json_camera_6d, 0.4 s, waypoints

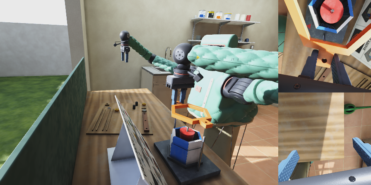R -131 -294 1382, -3 95 32, -38 -31 87, 110. L 171 46 670, -4 95 32, -95 7 -32, 28. Camera 1344, 3 -95 -32
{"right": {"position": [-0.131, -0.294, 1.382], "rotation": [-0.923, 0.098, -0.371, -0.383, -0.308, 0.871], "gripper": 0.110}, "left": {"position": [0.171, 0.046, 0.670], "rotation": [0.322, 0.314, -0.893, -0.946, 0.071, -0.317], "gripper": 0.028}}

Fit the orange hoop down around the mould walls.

{"right": {"position": [-0.131, -0.294, 1.382], "rotation": [-0.923, 0.097, -0.372, -0.383, -0.309, 0.871], "gripper": 0.110}, "left": {"position": [0.168, 0.112, 0.692], "rotation": [0.330, 0.314, -0.890, -0.943, 0.078, -0.322], "gripper": 0.000}}
